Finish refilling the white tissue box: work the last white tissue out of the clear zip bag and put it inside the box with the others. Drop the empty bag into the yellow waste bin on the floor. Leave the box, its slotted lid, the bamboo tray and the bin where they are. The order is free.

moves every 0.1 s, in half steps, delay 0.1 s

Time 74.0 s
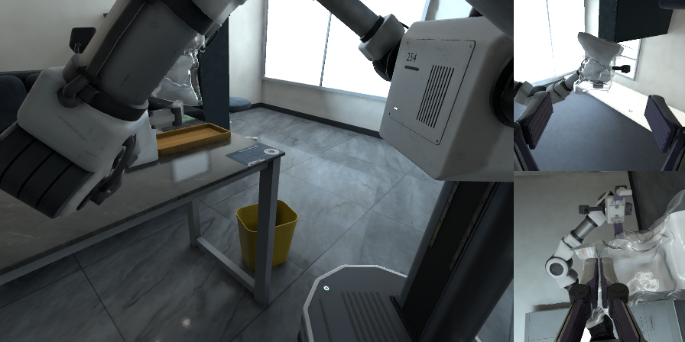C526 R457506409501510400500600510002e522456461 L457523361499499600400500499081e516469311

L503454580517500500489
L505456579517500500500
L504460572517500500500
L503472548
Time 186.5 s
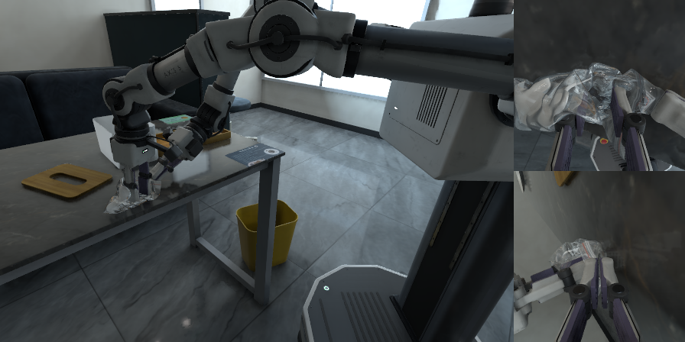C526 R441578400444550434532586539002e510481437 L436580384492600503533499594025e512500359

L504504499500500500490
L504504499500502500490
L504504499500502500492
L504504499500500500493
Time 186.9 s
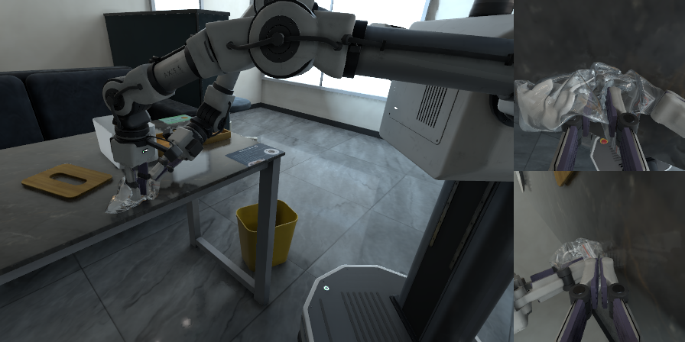C526 R441578400444550434532586539002e510481437 L436580384492600503533500594009e512500359

hold
L506502498500500500495
hold
hold
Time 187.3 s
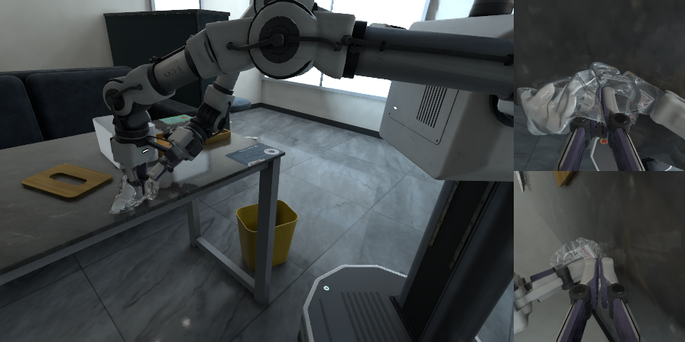C526 R441578400444550434532586539002e510481437 L436581384492600503533500594002e512500359

hold
hold
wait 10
R502496499508498494500 L503498498
R502496499516494488500 L503496498
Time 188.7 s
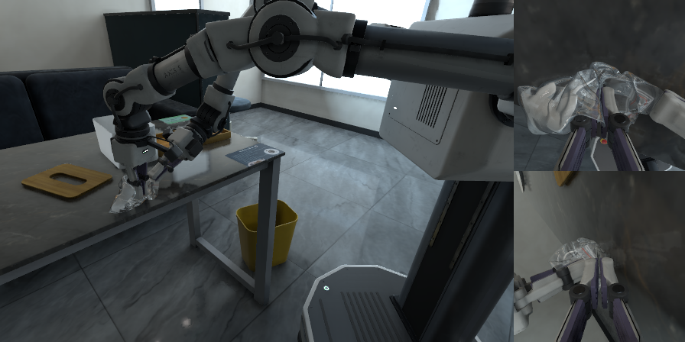C526 R441578400444551434533586539002e510481437 L436581384492600503533500594002e512500359

R500494497522492483500 L505492496
R502496499524492482500 L505488496
R502494499522492483500 L503488498
R502494499522492483500 L504488499
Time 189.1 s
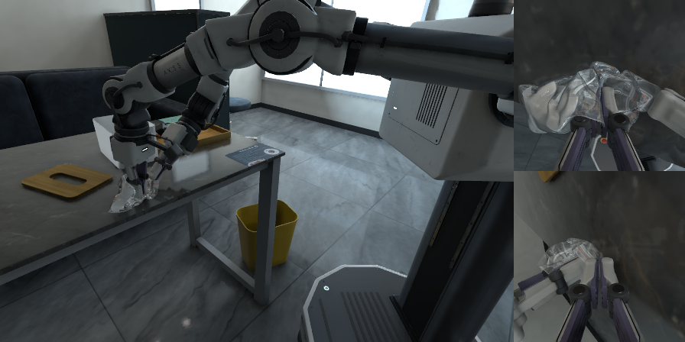C526 R440577400454565440539576552002e511478435 L436579384492600503533500594002e512499359

R500496497522494483500 L504490499
R500496497525494484500 L504490499
R500496497524492485500 L504492499
R500496497521492484500
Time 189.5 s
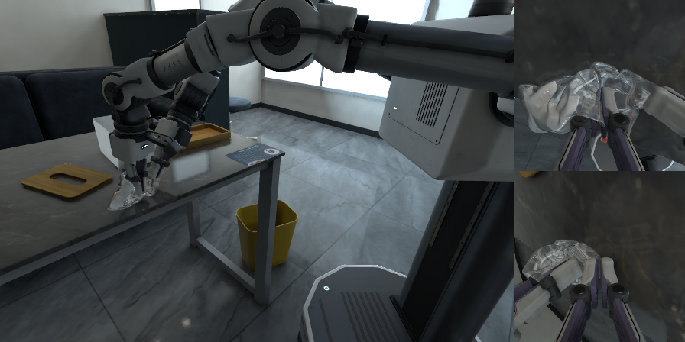C526 R440577399465579449544562565002e513476432 L436578384492600503533500594002e512498359

R502498499514496489500
hold
hold
hold
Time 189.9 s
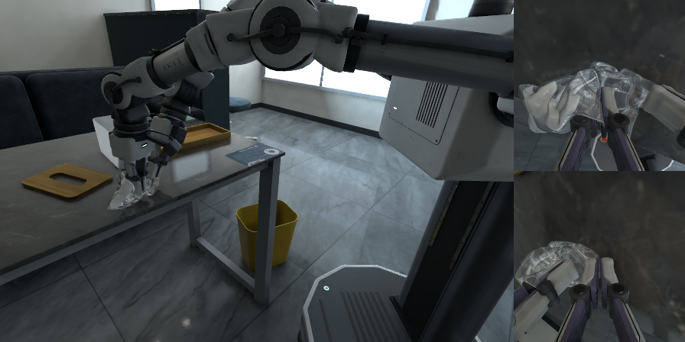C526 R440577399471585455546553571002e513476430 L436578384492600503533500594002e512497359

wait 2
L504498495
L503498490
L500498487
R503498500 L502498489
L501498492
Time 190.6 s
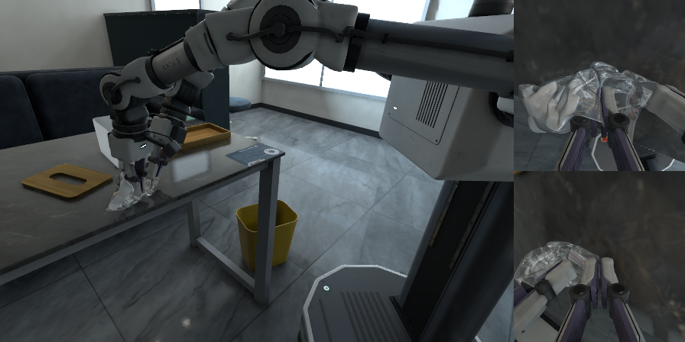C526 R440577399471584455546554571002e513476430 L435578383492600504533499594002e512497358

hold
hold
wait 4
L502498493
L502498489
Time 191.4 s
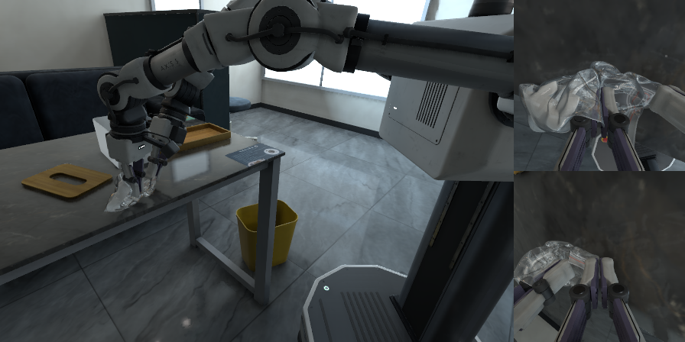C526 R439577399471584455546554571002e513476430 L435578382492600504533499594002e512497358

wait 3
L504498495
hold
hold
L502498489
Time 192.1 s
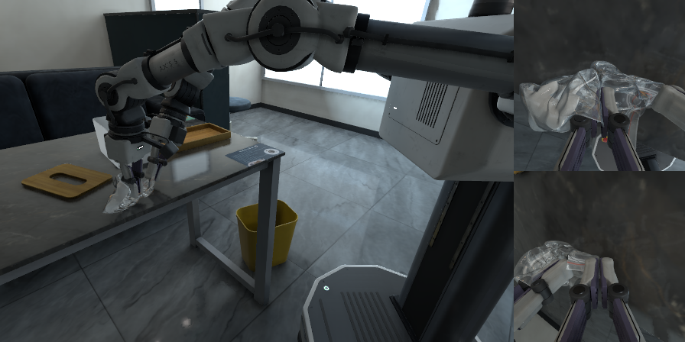C526 R439577399471584454546554571002e513477430 L435578381492600504533499594002e511497357

L500498487
L500498487
hold
hold
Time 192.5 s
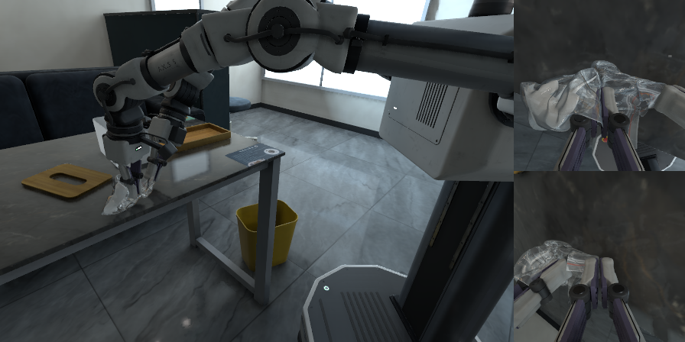C526 R439577398471584454546554571002e513477430 L435578380492600504533498594002e511498357

hold
hold
L502498489
L501498484
L501498484
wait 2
